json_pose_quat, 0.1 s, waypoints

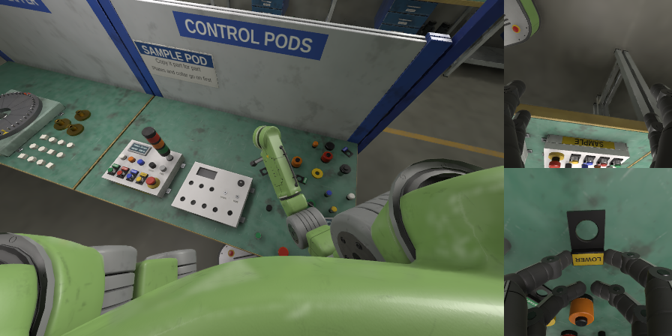R 453 -174 63, 6 -21 -98, 96 28 0, 30, tips 18 -22 146, 18 23 146, -18 10 142, -18 -10 142. L 151 576 125, 31 -9 -95, 28 96 0, 126, tips 18 74 147, 18 -74 147, -18 -74 147, -18 74 147. Base. Head -10 62. Camera 95 -10 764, 46 -8 -88, -18 -98 0
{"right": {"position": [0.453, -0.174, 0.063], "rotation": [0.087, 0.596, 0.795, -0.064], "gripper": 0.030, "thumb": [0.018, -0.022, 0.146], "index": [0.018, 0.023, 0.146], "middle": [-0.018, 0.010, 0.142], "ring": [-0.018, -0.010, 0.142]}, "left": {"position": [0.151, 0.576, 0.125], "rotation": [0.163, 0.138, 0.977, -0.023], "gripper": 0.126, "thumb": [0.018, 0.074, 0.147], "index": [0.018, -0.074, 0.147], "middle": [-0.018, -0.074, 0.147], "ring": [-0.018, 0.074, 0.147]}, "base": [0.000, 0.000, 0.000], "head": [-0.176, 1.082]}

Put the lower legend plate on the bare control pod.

{"right": {"position": [0.409, -0.075, 0.093], "rotation": [0.113, 0.457, 0.880, -0.059], "gripper": 0.015, "thumb": [0.018, -0.013, 0.143], "index": [0.018, 0.009, 0.142]}, "left": {"position": [0.150, 0.575, 0.124], "rotation": [0.162, 0.138, 0.977, -0.023]}, "base": [0.000, 0.000, 0.001], "head": [-0.168, 1.080]}
